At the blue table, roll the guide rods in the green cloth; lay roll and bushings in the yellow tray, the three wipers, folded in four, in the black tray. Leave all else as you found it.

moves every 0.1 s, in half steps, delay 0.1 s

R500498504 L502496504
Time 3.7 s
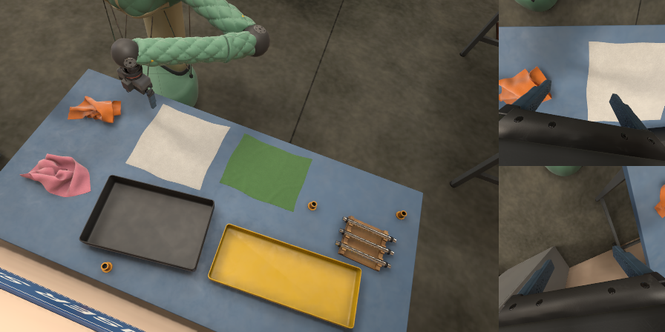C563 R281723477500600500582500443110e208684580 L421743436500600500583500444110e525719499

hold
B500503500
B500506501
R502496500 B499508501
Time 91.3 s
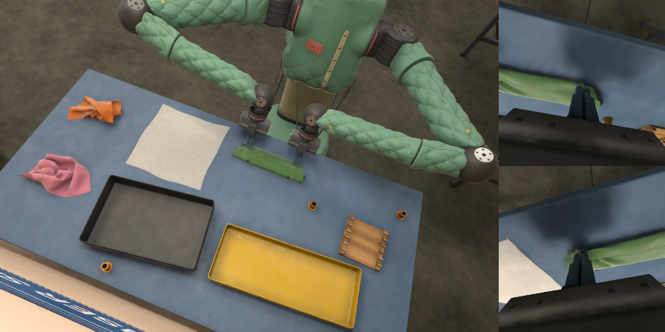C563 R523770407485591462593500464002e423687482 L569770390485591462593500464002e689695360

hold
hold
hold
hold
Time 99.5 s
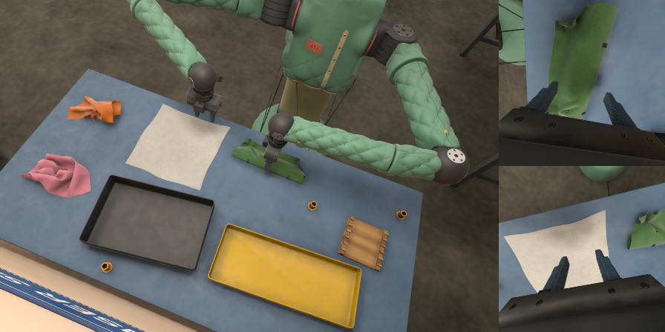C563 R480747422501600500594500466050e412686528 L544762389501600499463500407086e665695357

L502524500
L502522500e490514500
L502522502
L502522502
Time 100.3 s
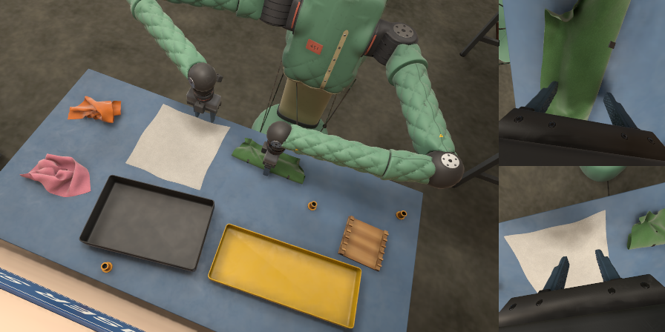C563 R480747422501600500594500466050e412686528 L544773389500600500463500407086e665701357

L502504502
L502500502
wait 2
L502496502500500500497
hold
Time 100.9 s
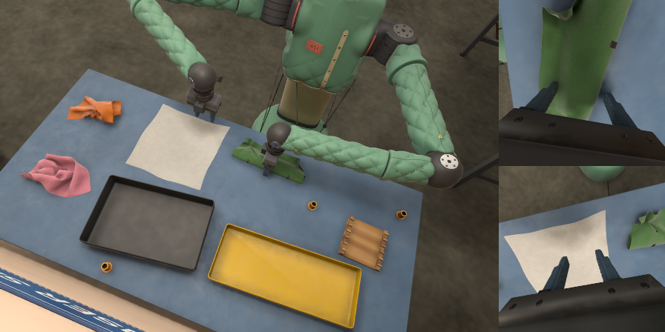C563 R480747422501600500594500466050e412686528 L544774389500600500463500407086e665701357

hold
L502498500500500502497
hold
L504498500500500500497
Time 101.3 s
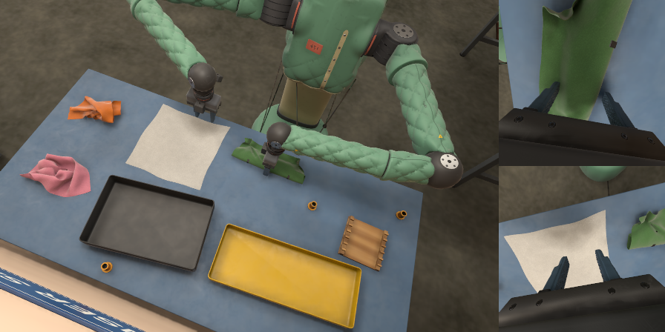C563 R480747422501600500594499466050e412686528 L544774389499600500463500407080e665701357

hold
L502498502500500500497
hold
L502496502500500500497
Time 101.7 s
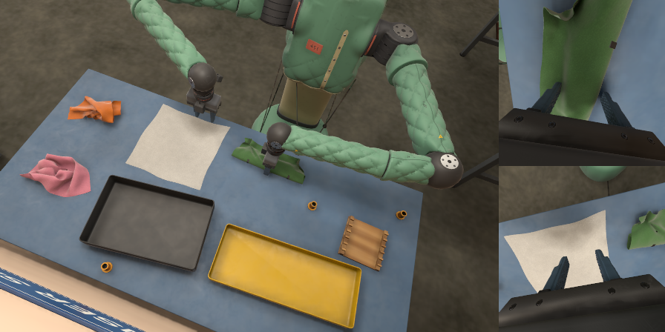C563 R480747422501600500594500466050e412686528 L544774389500600501463500407074e666702357

hold
L502496500500500500497
L502498500
L502498502500500500497
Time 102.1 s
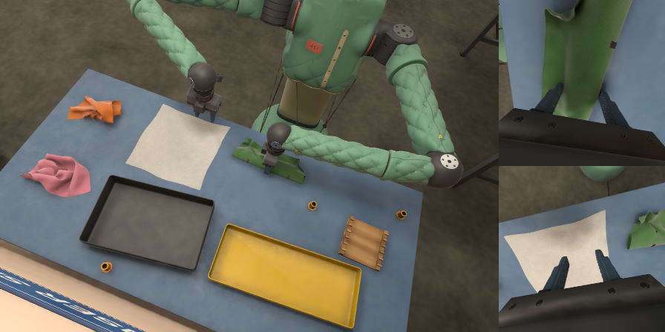C563 R480747422501600500594500466050e412686528 L544774388500600501463501407068e665701357

hold
L502498502498500500497
hold
L502496500500500502497
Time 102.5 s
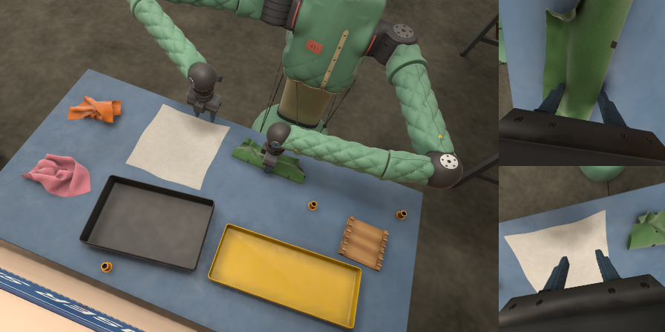C563 R480747422501600500594500466050e412686528 L544774389500600500463500407062e665701357

L502496500
L502498502500500500497
L502498502
L502498500500500500497
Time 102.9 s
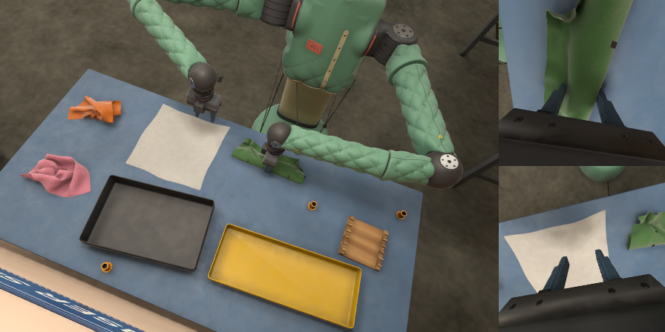C563 R480747422501600500594500466050e412686528 L544774389500600500463500407056e665702357

hold
L504496502500500500497
hold
R502496502 L502498502500500500497
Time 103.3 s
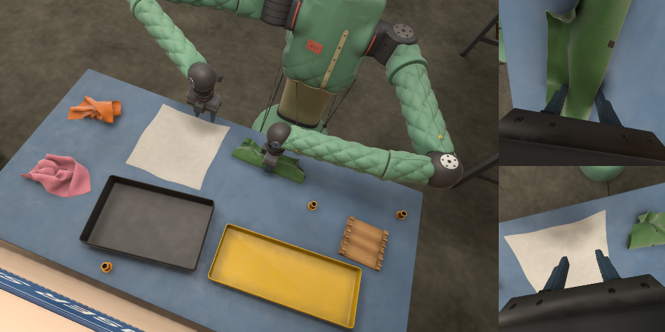C563 R480747422501600500594500466050e412686528 L544774388500600500463500407051e665701357

L502498502
L502498502500500500497
hold
hold
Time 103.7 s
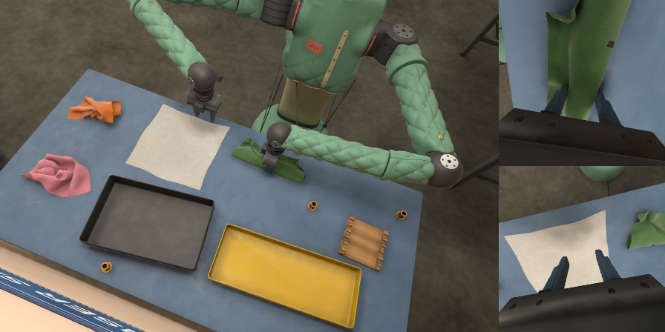C563 R480747422501600500594500466050e412686528 L544774388500600500463500407050e665701357

hold
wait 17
L502498502500500500494
hold
hold
